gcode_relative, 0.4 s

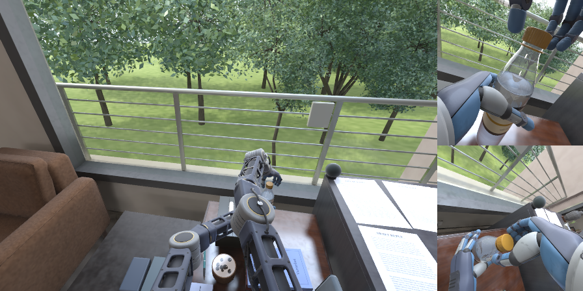R 935 -97 255, 0 0 -100, 59 -81 0, 52, tips 13 7 105, 18 72 105, 3 72 105, -10 72 102. L 941 -113 140, 36 -87 -34, -92 -39 0, 81, tips 13 11 103, 18 -89 104, 3 -89 105, -11 -90 102. Camera 152 16 922, 85 15 -51, 17 -99 0

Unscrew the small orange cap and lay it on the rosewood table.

T1 G91 G1 X0.0 Y0.4 Z0.0 A0.0 B0.0 C0.0 S37.7
T1 M100 (thumb) 0.0 4.9 0.0
T1 M100 (index) 0.0 -6.5 0.0
T1 M100 (middle) 0.0 -6.3 0.1
T1 M100 (ring) 0.0 -6.4 0.0
T2 G91 G1 X0.0 Y0.4 Z0.0
T2 M100 (middle) 0.0 6.5 0.0
T2 M100 (ring) 0.1 6.9 0.1
